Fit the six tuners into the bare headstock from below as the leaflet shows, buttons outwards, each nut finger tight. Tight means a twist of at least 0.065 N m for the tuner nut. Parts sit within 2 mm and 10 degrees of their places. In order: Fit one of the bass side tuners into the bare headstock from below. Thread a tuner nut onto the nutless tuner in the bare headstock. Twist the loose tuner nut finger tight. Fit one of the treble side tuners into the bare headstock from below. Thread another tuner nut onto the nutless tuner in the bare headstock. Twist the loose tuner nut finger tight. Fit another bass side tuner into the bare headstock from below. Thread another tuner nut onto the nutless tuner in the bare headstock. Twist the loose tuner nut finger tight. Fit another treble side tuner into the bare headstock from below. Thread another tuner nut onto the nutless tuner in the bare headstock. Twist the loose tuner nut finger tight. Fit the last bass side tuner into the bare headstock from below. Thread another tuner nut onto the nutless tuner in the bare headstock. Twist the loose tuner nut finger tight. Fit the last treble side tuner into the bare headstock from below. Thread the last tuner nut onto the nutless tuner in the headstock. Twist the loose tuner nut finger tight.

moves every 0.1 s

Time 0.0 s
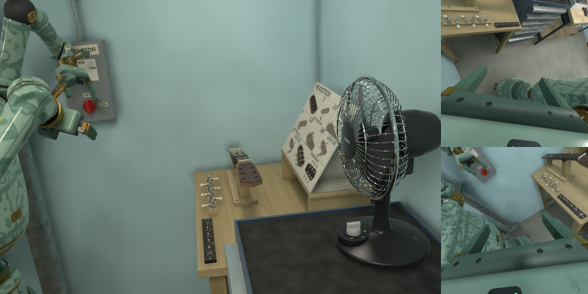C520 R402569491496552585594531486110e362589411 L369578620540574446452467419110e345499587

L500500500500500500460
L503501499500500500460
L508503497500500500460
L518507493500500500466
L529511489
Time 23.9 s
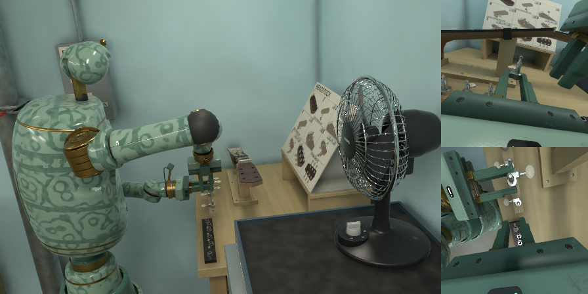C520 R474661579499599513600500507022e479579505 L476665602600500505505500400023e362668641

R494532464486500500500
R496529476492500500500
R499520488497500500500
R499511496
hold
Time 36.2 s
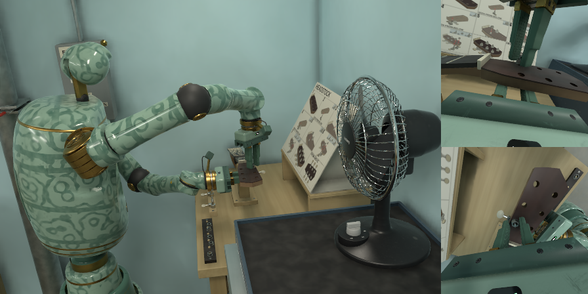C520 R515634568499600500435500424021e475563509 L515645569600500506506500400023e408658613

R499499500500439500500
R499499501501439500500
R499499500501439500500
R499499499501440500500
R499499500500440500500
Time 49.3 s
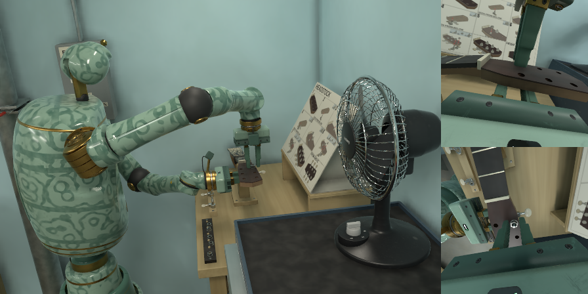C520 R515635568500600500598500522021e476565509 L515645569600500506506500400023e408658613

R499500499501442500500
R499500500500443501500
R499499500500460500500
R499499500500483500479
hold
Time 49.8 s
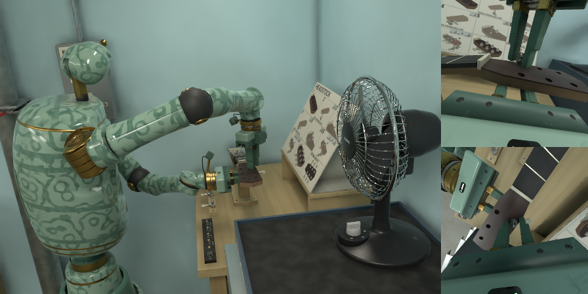C520 R515635568500600500563500578012e476566508 L516645569600500507507500400023e408658613

R498499500500500500500
R499499501
R499499501500502500500e499497503
R499499501500520500500
R499499501500543499500
R499499501500557499500
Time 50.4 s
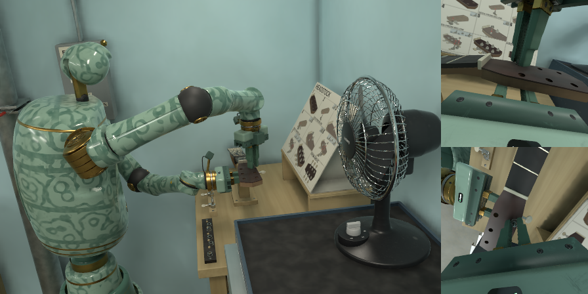C520 R515635568500600499582500557012e476565509 L515645569600500507507500400023e408658613

R499499501500561499500
R499499501500562499500
R499499501500562499500
R499499501500562499500
R500499501500562499500e499498501
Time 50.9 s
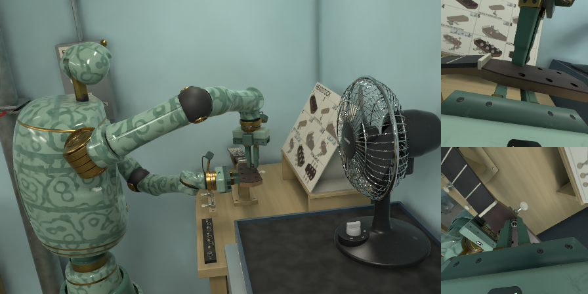C520 R515635568500600499588500453012e476565509 L515645569600500507507500400023e408658613

R500499501500562499500
R500500501500562499500
R500500501500562499500
R500500500500562499500
R500500500500562499500e499496502
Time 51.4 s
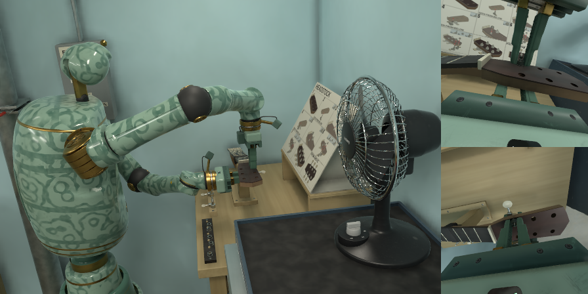C520 R514635568499600500499500400012e476564509 L515645569600500507507500400023e408658613

R500500500500562499500
R500500500499562499500
R500500500499562499500
R500500500499562499500
R500500500500561499500
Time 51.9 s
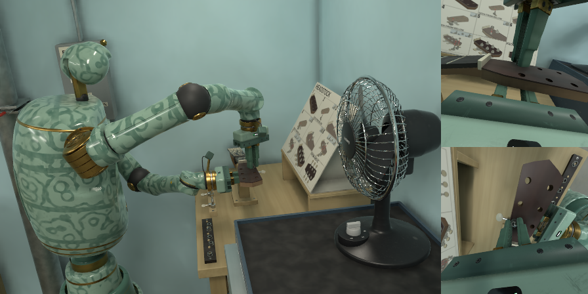C520 R514635568500600500411500455012e475563510 L515645569600500507507500400023e408658613

R500500500500553500500
R500500500500542500500
R500500500500526500500
hold
R500500500500503500500
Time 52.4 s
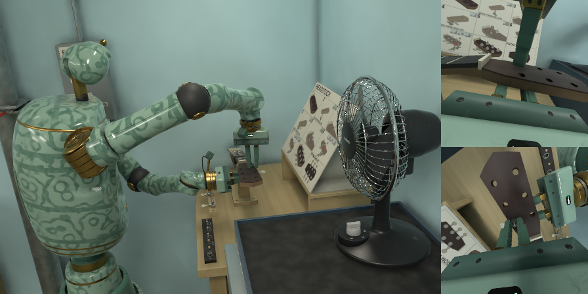C520 R515635568500600500401499515012e475563510 L515645569600500507507500400023e408658613

hold
R499499500500500500500 L499499500
hold
hold
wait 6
R499499500500500500510 L499499500500500500510
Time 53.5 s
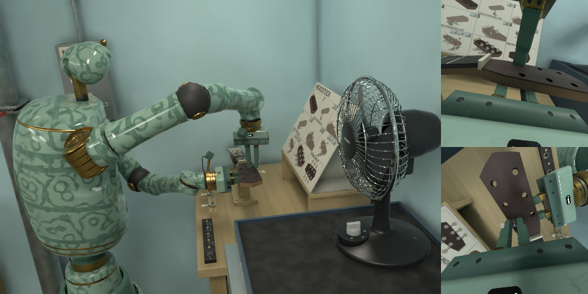C520 R515635568499600500401499515014e475563510 L515645569600500506506500400023e408658613

L499499500500500500504
hold
hold
R500496500 L500504500
R500489500 L500511499
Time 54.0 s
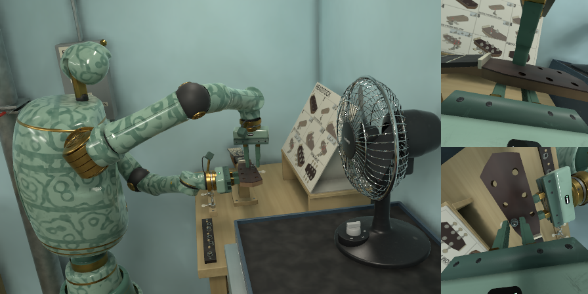C520 R515634568499600500401499515022e475562510 L516646569600500506506500400027e408658613

R497483501500496499504 L494517500500500500509
R492483502501486498500 L482520501
R485487504502473497500 L468520503
R478493506503460496500 L456514505
R473498507503452495500 L449510508
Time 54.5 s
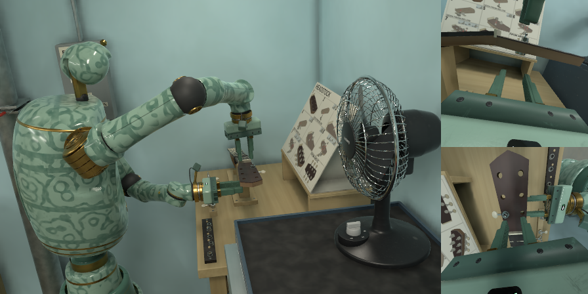C520 R508628569504600504404505471026e473558506 L501655570600500506506500400036e398664616

R471500507504447494500 L448509512
R470501508504446494500 L450511519
R471502508504446494500 L456512529
R473505509504446495500 L461513537
R474507509504445495500 L466514542
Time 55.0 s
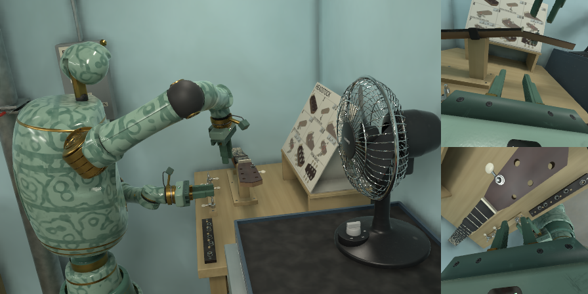C520 R493630573505599516471517406026e472558497 L477661582600500506506501400036e376670629

R475511509503445494500e502507494 L469514544
R476516511503446492500e503507499 L471514544500499500500
R479525513503447490500 L475512538
R483535515503448487500 L482508528
R486543516504448486500 L490505517
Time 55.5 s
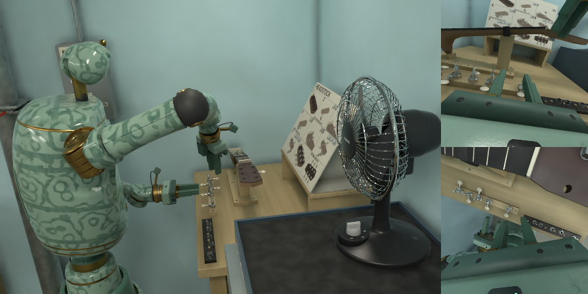C520 R483640579503597524556518419026e475564497 L464667599600500506506500400036e360666648

R489546517504449486500 L496502508
R491545517503453487500
R493538514503461489500e507519515
R495529511503470491500
R497518507502480494500
